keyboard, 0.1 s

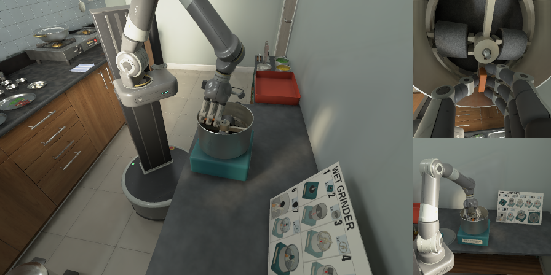R -1 505 688, -26 96 -7, -18 -12 -98, 10, tips 0 -18 176, 30 15 178, 0 16 178, -30 15 178. Base. Camera 727, -2 66 75, 100 3 0

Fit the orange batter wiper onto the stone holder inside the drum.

> z4 thumb 0 -2 0 index 0 2 0 middle 0 2 0 ring 0 2 0
